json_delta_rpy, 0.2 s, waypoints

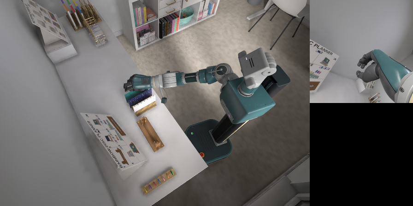R 609 -217 1167, 60 -37 -71, 76 -2 65, 13, tips 15 33 124, 24 61 125, 7 61 125, -10 40 66, -21 39 60. Base. Camera 629 312 1990, -13 -44 -89, -95 32 -1

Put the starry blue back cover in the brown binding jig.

{"arm": {"position": {"x": 7.4, "y": 2.9, "z": -27.2}, "rotation": {"roll": -10.1, "pitch": 10.8, "yaw": 6.6}, "grip": 0.16, "thumb": {"thumb_x": -0.2, "thumb_y": -1.5, "thumb_z": 0.5}, "index": {"index_x": 0.3, "index_y": 1.2, "index_z": 0.2}, "middle": {"middle_x": -0.5, "middle_y": 0.4, "middle_z": 0.4}, "ring": {"ring_x": -0.3, "ring_y": -0.1, "ring_z": 0.4}, "little": {"little_x": 0.4, "little_y": 0.0, "little_z": 0.3}}, "base": {"forward": -0.1, "left": 0.0, "turn_left": 0.0}}
